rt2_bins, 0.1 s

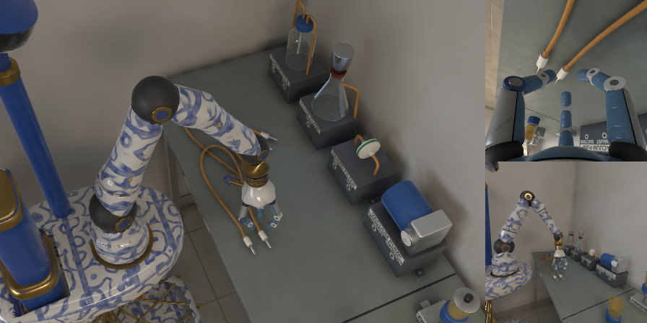R 419 -81 54, 1 -27 -96, 99 11 -2, 37, tips 0 -27 147, 23 13 146, -23 13 146. Base. Camera 9 -750 1440, 26 51 -82, 91 -40 4

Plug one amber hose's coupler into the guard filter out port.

0 126 130 127 128 129 128 188 128 128 128 128 128 128 128 128 128 128 128 128
